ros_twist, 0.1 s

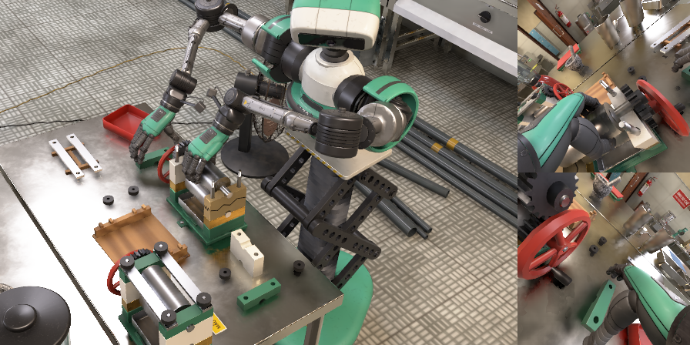R 442 -265 40, 0 0 -100, 99 12 0, 96, tips 15 -21 118, 21 115 118, 4 116 120, -12 117 116, -28 112 97. L 446 -34 127, -1 -1 -100, -100 1 1, 40, tips 16 -18 124, 21 -73 125, 4 -73 126, -12 -75 122, -28 -79 109. Base. Camera 1174 1072 1183, -50 -60 -62, -80 60 7

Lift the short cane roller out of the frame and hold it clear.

right_twist: {linear: {x: 0.000, y: 0.000, z: 0.000}, angular: {x: 0.00, y: 0.00, z: 0.00}}
right_gripper: {position: 0.096}
right_thumb: {thumb_x: 0.000, thumb_y: 0.000, thumb_z: 0.000}
right_index: {index_x: 0.000, index_y: 0.000, index_z: 0.000}
right_middle: {middle_x: 0.000, middle_y: 0.000, middle_z: 0.000}
right_ring: {ring_x: 0.000, ring_y: 0.000, ring_z: 0.000}
right_little: {little_x: 0.000, little_y: 0.000, little_z: 0.000}
left_twist: {linear: {x: -0.001, y: 0.003, z: 0.134}, angular: {x: 0.00, y: 0.00, z: 0.00}}
left_gripper: {position: 0.025}
left_thumb: {thumb_x: 0.000, thumb_y: 0.000, thumb_z: 0.000}
left_index: {index_x: 0.000, index_y: 0.000, index_z: 0.000}
left_middle: {middle_x: 0.000, middle_y: 0.000, middle_z: 0.000}
left_ring: {ring_x: 0.000, ring_y: 0.000, ring_z: 0.000}
left_little: {little_x: 0.000, little_y: 0.000, little_z: 0.000}
cmd_vel: {linear: {x: 0.000, y: 0.000}, angular: {z: 0.00}}
